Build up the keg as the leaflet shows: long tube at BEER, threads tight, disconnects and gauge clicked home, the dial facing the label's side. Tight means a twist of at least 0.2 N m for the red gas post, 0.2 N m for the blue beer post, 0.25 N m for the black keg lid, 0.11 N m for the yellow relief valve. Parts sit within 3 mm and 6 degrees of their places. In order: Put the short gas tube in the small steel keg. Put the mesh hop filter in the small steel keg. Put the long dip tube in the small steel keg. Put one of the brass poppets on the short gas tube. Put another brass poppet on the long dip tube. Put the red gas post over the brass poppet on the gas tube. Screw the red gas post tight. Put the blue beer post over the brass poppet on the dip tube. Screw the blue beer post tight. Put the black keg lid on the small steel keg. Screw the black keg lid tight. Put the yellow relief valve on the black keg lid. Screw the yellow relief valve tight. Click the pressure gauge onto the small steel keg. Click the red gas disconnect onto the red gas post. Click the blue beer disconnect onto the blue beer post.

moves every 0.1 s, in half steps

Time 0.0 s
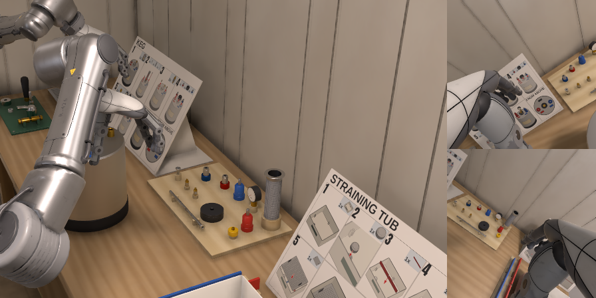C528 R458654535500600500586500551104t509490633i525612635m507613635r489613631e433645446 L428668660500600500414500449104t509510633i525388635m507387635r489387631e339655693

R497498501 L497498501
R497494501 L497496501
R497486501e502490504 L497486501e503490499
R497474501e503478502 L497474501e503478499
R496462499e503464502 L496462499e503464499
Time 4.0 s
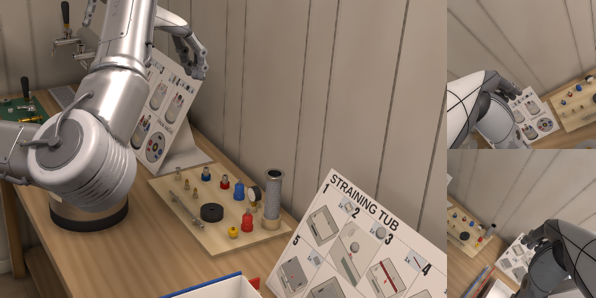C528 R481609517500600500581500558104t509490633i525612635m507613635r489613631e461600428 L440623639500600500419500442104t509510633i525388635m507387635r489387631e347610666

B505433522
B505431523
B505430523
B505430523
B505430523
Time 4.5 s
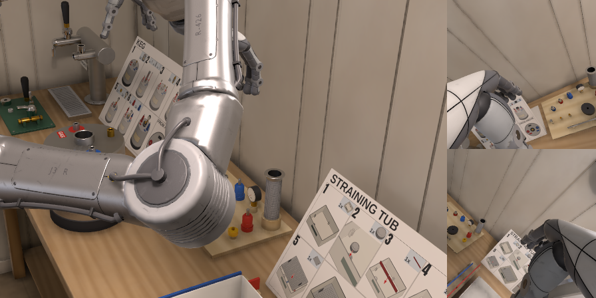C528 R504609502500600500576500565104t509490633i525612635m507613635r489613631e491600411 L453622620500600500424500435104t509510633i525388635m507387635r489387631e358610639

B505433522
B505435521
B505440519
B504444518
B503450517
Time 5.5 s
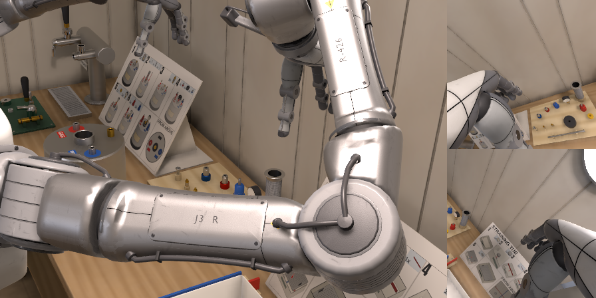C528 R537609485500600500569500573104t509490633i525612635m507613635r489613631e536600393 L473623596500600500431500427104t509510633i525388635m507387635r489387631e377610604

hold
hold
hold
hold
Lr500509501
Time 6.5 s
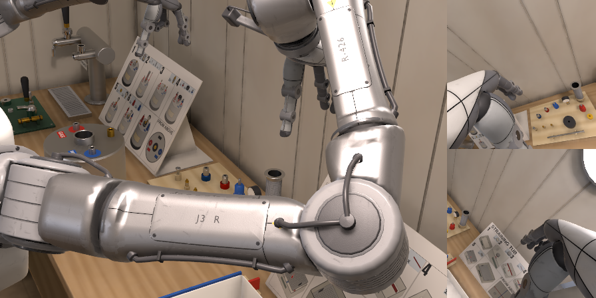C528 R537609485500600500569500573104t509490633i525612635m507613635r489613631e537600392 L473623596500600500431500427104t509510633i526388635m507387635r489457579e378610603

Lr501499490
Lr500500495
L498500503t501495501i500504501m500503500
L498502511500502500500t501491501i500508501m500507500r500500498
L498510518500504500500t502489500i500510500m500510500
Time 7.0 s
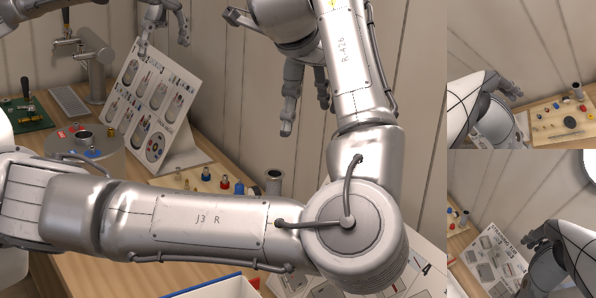C528 R537609485500600500569500573104t509490633i525612635m507613635r489613631e537600392 L474623598500600500431500428094t510503634i526394636m506392635r489457572e378610603

L498522525500504500500t502490500i500510500m500511500
L498542532500506500500t502491500i500509500m500511500
L498560542501508498500t502490500i500510500m500511500
L500576550501510498500t502489500i500510500m500511500
L501586556500512500500t502489500i500510500m500511500
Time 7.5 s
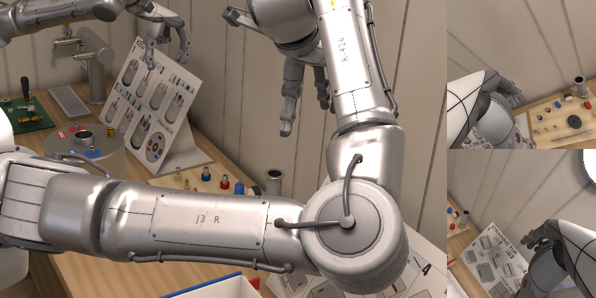C528 R537609485500600500569500573104t509490633i525612635m507613635r489613631e537600392 L474638608499600500426499433062t512488634i526410636m506410635r489457571e373618603

L500594558500514500500t502490500i500510500m500511500
L500596558501512498500t502491500i500510500m500511500
L501596556499512497500t501491500i500511499m500511500
L501596556499512497500t501491500i500511499m500511500
L501596556501514498500t501491500i500511500m500510500e493542493
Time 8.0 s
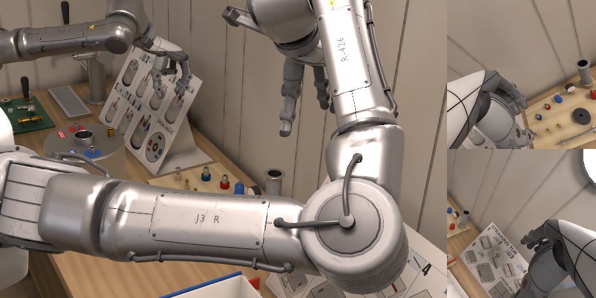C528 R537609485500600500569500573104t509490633i525612635m507613635r489613631e537600392 L475663623499600499418499442031t515473634i526426635m506427635r489457571e368631602

L501596556501514498500t501492500i500504500m500505500e496538492
L502596554501512498500t500497500i500504500m500504500
L500598553501512498500t500497500
L500596553502512497500t500498499i500503499m500502499
L502596552502512497500t501489497i499506499m500506498r500500498
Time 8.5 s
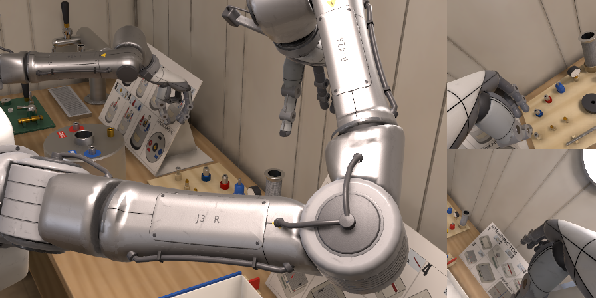C528 R537609485500600500569500573104t509490633i525612635m507613635r489613631e537600392 L476688638499600499412499453018t516467634i526433635m506433635r489457571e369641600

L502598552501512498500t500499500i500501500m501500500r500500501
L503598550501514498500t500496499i500501500m500502499r500500499
L502590547501512498500t499505502i500497501m500497501r500500501
L502582540503510499500
L502566530503508499500
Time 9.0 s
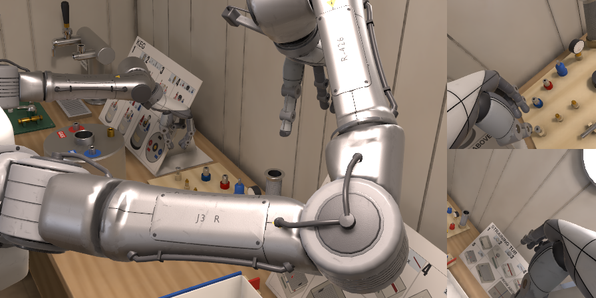C528 R537609485500600500569500573104t509490633i525612635m507613635r489613631e537600392 L477713650499600499407499463017t516466634i525432635m507433635r489457571e379649596

L501550517501506498500
L499532509501504498500
L499522502
L497512501
hold
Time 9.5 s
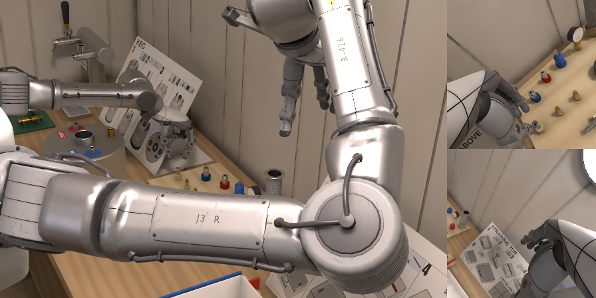C528 R537609485500600500569500573104t509490633i525612635m507613635r489613631e537600392 L477720652500600500406500465018t516467634i525432635m507433635r489457571e384652594

hold
L499498497
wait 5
L495496497
hold
L495496497
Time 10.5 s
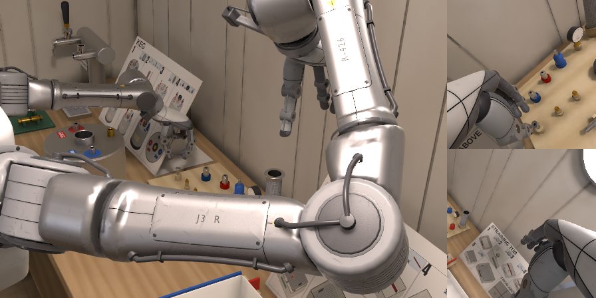C528 R537609485500600500569500573104t509490633i525612635m507613635r489613631e537600392 L477720652500600500406500465018t516467634i525432635m507433635r489457571e383652594

hold
hold
L498516499
L498534499
L499544497
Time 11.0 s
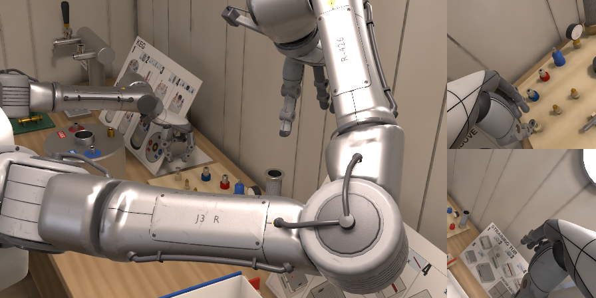C528 R537609485500600500569500573104t509490633i525612635m507613635r489613631e537600392 L478723652500600500406500465018t516467634i525432635m507433635r489457571e385654593

L498540499
L499532497
L497520498
L497510498
L497504498
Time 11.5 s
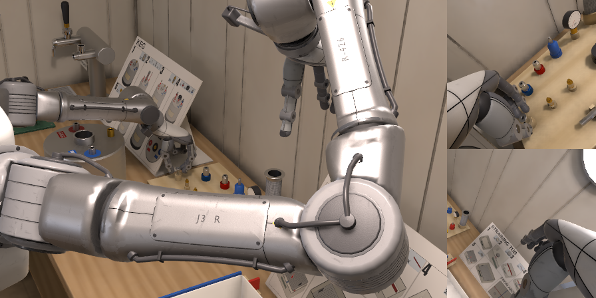C528 R537609485500600500569500573104t509490633i525612635m507613635r489613631e537600392 L478731652500600500406500465018t516467634i525432635m507433635r489457571e389657590

hold
hold
hold
L496498499t501495500i500504500m500503500
Lt501494500i500505500m500505500
Lt501494500i500505500
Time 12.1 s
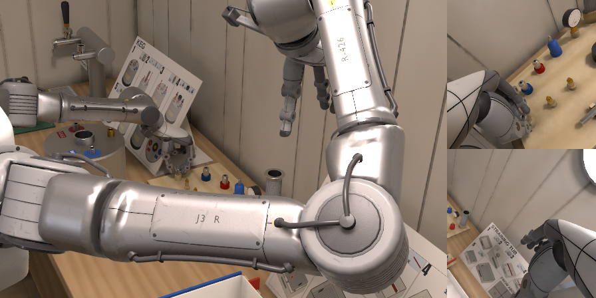C528 R537609485500600500569500573104t509490633i525612635m507613635r489613631e537600392 L478732652500600500406500465010t516462634i525436636m507436635r489457571e389657590

Lt501495500i500506500m500505500
Lt501496500i500505500m500505500
Lt501496500i500506500m500505500
Li500506500m500505500
Li500502499m500500499
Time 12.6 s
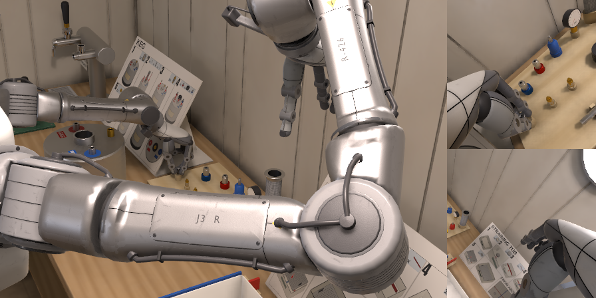C528 R537609485500600500569500573104t509490633i525612635m507613635r489613631e537600392 L478732652500600500406500465001t517459635i526442637m507443636r489457571e389657590

Lt501495498i499503498m500500499r500500498
Li499501498r500500497
Lt501493498i500503499m500503499r500500497
Lr500500497
Lm500503500
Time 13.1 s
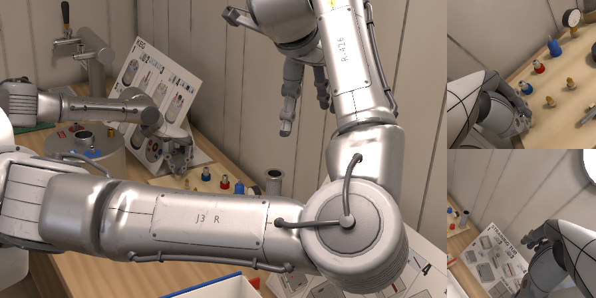C528 R537609485500600500569500573104t509490633i525612635m507613635r489613631e537600392 L478732652500600500406500465000t517457634i526443635m507442635r489456567e389657590

Lr500499498
hold
hold
L497492498e505490503
L498482496
L497470498
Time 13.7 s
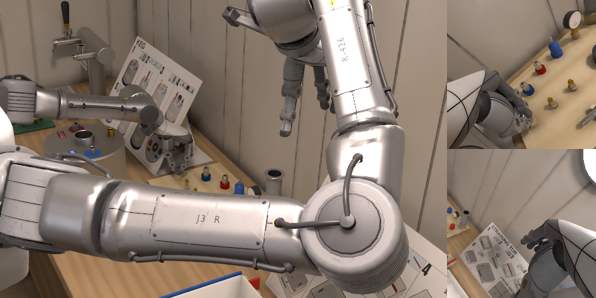C528 R537609485500600500569500573104t509490633i525612635m507613635r489613631e537600392 L478730652500600500406500465000t517457634i526443635m507443635r489455566e388655591

L498462496501502498500
L497442498501512498500
L493422496500522500500
L489406495500532500500
L481398492501538498500
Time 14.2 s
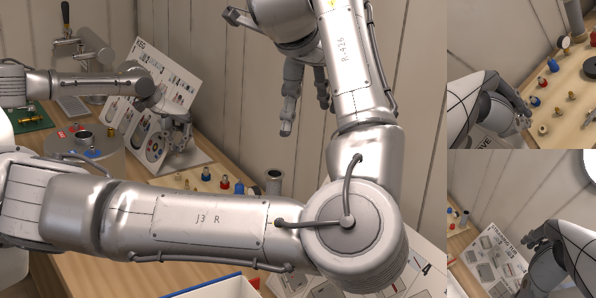C528 R537609485500600500569500573104t509490633i525612635m507613635r489613631e537600392 L476712652500600502402501482000t517456634i526443635m507443635r489455566e382648596

L471398490501540498500
L463398487500540500500
L451404484500540500500
L440414479500540500500e457458514
L426426474500540500500e448462513
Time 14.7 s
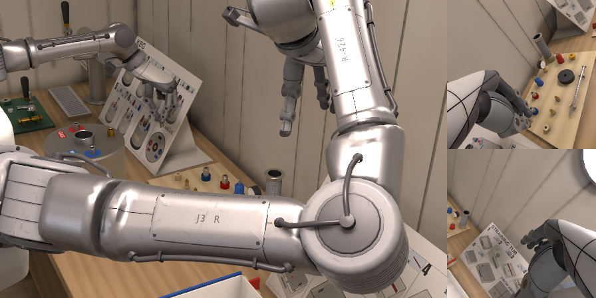C528 R537609485500600500569500573104t509490633i525612635m507613635r489613631e537600392 L465688648502600504401501517000t517456634i526443635m507443635r489455566e370637601

L417436473498540499500e441466509
L408452472498540499500
L405462470498542499500
L401472468498542499500
L400478466498540499500
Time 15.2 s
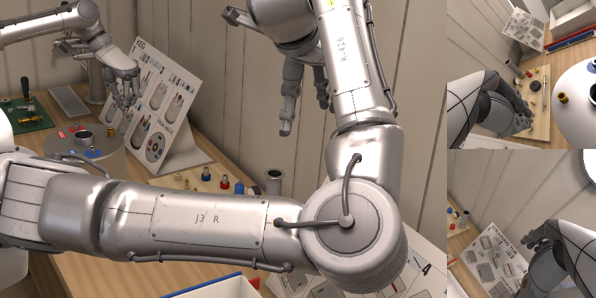C528 R537609485500600500569500573104t509490633i525612635m507613635r489613631e537600392 L441678640505600504414502551000t517456634i526443635m507443635r489455566e351630602

L397484467498540499500i499503499m500503498
L400486466498540499500e442480490
L406492468498538499500
L417498473497532501500
L437508479497526501500
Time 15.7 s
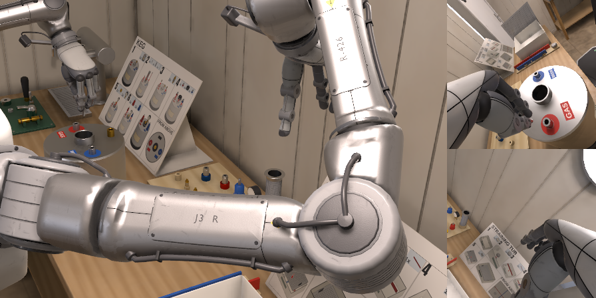C528 R537609485500600500569500573104t509490633i525612635m507613635r489613631e537600392 L418676633508600503434503575000t517456634i526444635m507443635r489455566e334626598

L458514487497518501500
L478516493497512501500
L491514496
L498508496
hold
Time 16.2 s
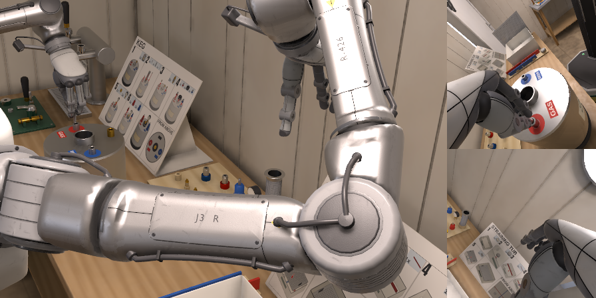C528 R537609485500600500569500573104t509490633i525612635m507613635r489613631e537600392 L414679632508600501440504580000t517456634i526444635m507443635r489455566e332627598

hold
L499498494506500499500
L502498494509500497500
L502498494511500495500
L501498496508500496500
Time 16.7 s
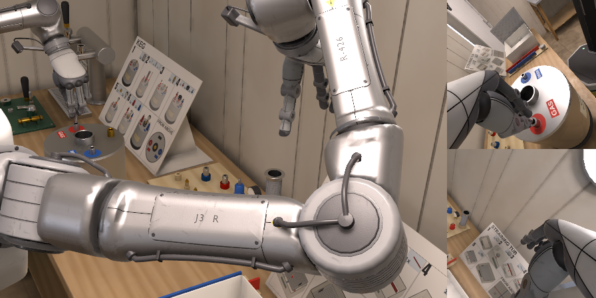C528 R537609485500600500569500573104t509490633i525612635m507613635r489613631e537600392 L414679631510599507440500580000t517456634i526444635m507443635r489455566e330627597

L498500496
L498502499
L498504499
L499506497
L499508497
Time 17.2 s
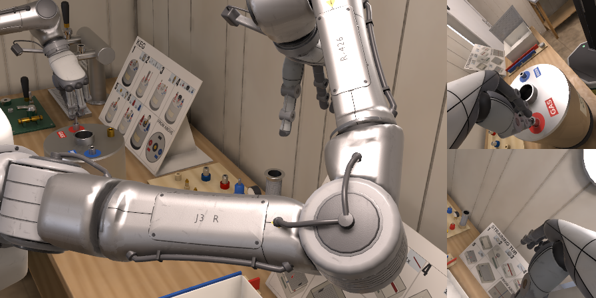C528 R537609485500600500569500573104t509490633i525612635m507613635r489613631e537600392 L414680631510599508440500580000t517456634i526444635m507443635r489455566e329627596

L499510497
L498512499
L498512499
L499510497
L499506497
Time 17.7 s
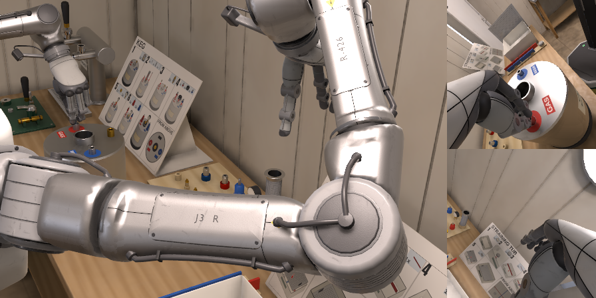C528 R537609485500600500569500573104t509490633i525612635m507613635r489613631e537600392 L414684631510599508440500580000t517456634i526444635m507443635r489455566e329629596

L499502497
L498500499502500501500
hold
hold
Lt501496499i499502500m500501500
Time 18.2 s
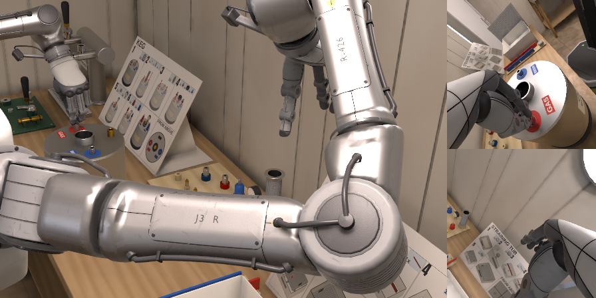C528 R537609485500600500569500573104t509490633i525612635m507613635r489613631e537600392 L414684631510599508440499580000t517456634i526444635m507443635r489455566e329629596

Lt500499500i500501500
Lt500501500i500499500m500499500
hold
Li500498500
Lt500501500i500498500m500499500
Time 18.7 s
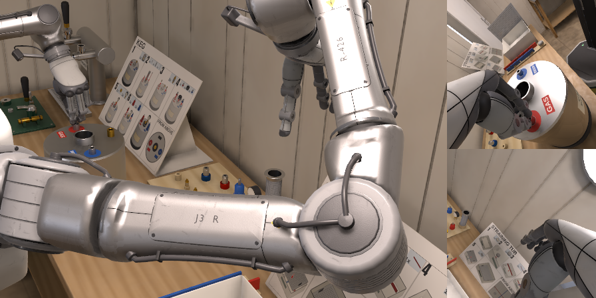C528 R537609485500600500569500573104t509490633i525612635m507613635r489613631e537600392 L414684631510599508440499580000t517458635i526443635m507442635r489455566e329629596

Lt500503500i500496500m500496500
L499500497t499507500i501490500m500492500r500500502
Lt499509500i501485500m500487500r500501503
Lt498511500i501482500m500484500r500501504
Lt498511500i499488500r500501503
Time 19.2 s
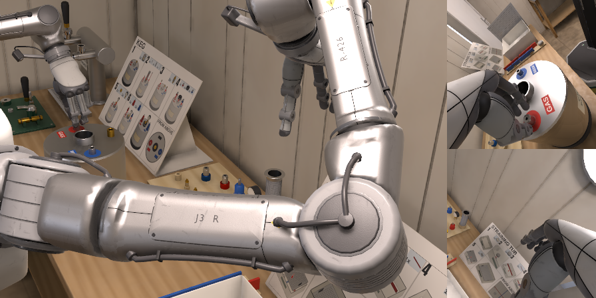C528 R537609485500600500569500573104t509490633i525612635m507613635r489613631e537600392 L414684631510599508440499580026t515469635i527426635m507426635r489457569e329629596

Lt498512499i499491500m500491500r500500502
Lt498511499i499493500m500492500
Lt498511499i499491500m500491500r500500501
Lt499508500
hold
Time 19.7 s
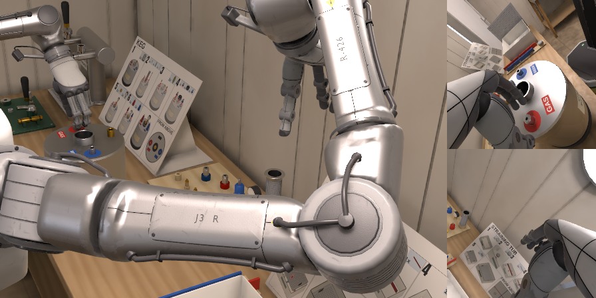C528 R537609485500600500569500573104t509490633i525612635m507613635r489613631e537600392 L414684631510599508440499580053t513483634i525415635m507415635r489457571e329629596

hold
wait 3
L498496499
hold
hold
L499494497
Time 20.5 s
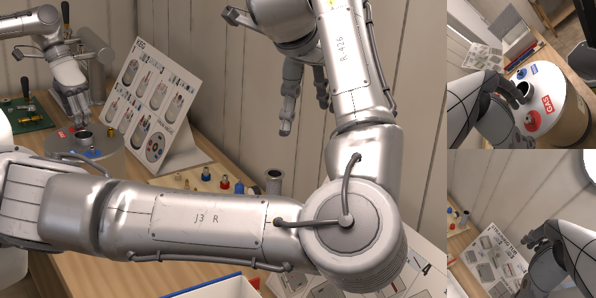C528 R537609485500600500569500573104t509490633i525612635m507613635r489613631e537600392 L414684631510599508440499580056t513485634i525414635m507414635r489457571e329629596

L499490497
L499480497
L505472496500498500500
L531470490500490500500
L561476481499482502500
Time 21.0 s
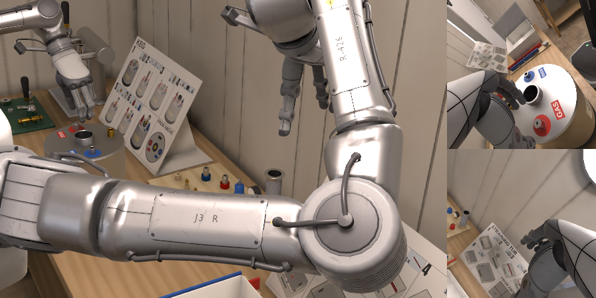C528 R536609485500600500569500573104t509490633i525612635m507613635r489613631e537600392 L419678630509599509436499577056t513485634i525414635m507414635r489457571e330627597

L587486474499474502500e542504513
L604494471497470501500
L610500468497468501500
L612502466497468501500
L610504468500468500500
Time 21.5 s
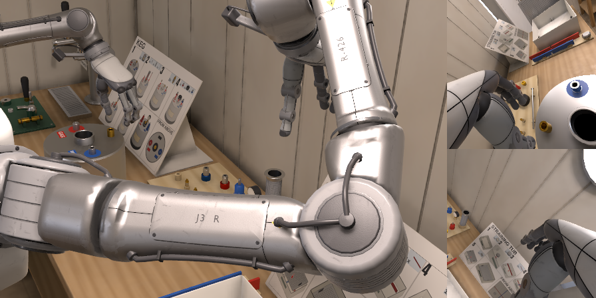C528 R537609485500600500569500573104t509490633i525612635m507613635r489613631e537600392 L446678623504600508418499557056t513485634i525413635m507414635r489457571e343630600

L610506468498468499500
L610508468498468499500
L610510468498466499500
L610510468498466499500e585516499
L609510470499468497500
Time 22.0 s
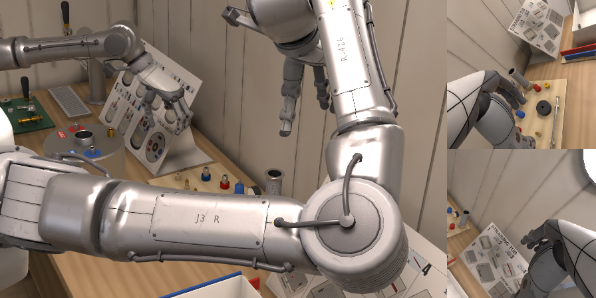C528 R537609485500600500569500573104t509490633i525612635m507613635r489613631e537600392 L475681615501600505405499530056t513485634i525413635m507414635r489457571e364635601

L609510470499468497500
L609512470498468499500
L609512470498468499500
L609514470501468498500
L609516470501468498500
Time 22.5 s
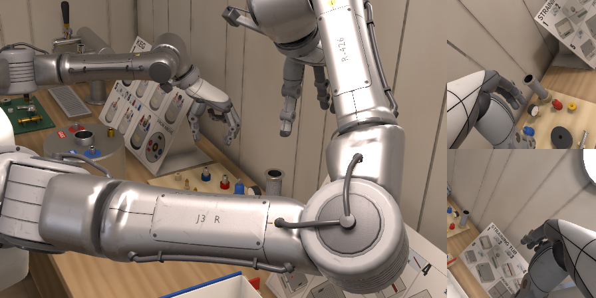C528 R537609485500600500569500573104t509490633i525612635m507613635r489613631e537600392 L504684607499600503400499502056t513485634i525413635m507414635r489457571e389640597

L608516469499468497500
L607518470499466497500
L603520473499468497500
L594520474499470497500
L582524478499474497500
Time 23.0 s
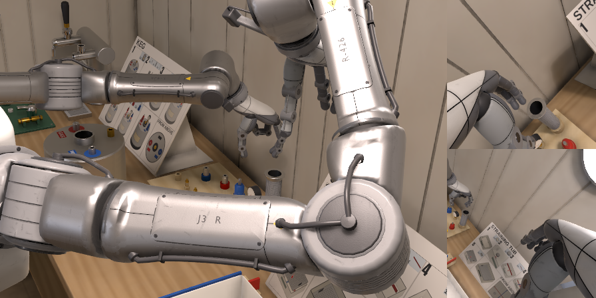C528 R537609485500600500569500573104t509490633i525612635m507613635r489613631e537600392 L531690600499600500403499474056t513485634i525413635m507414635r489457571e417642582

L559522484501480498500
L537520488501486498500
L516520494502490497500
L504518498
hold
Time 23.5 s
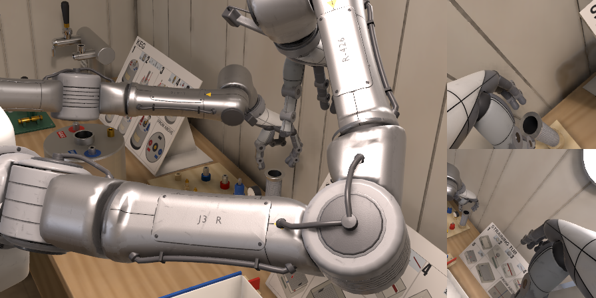C528 R537609485500600500569500573104t509490633i525612635m507613635r489613631e537600393 L539695598500600500406500465056t513485634i525413635m507414635r489457571e428643573

L497504501
L496500499
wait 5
L496498499
hold
L494498501
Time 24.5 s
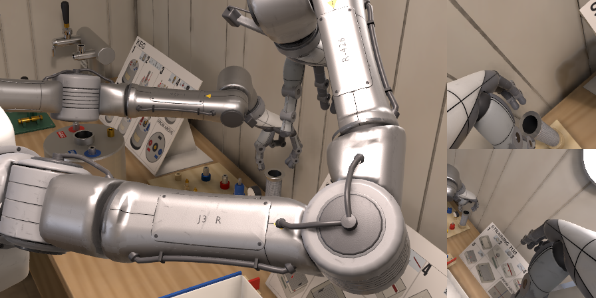C528 R537609485500600500569500573104t509490633i525612635m507613635r489613631e537600392 L539695598500600500406501465056t513485634i525413635m507414635r489457571e428644573

hold
hold
hold
L497512498
L497526498
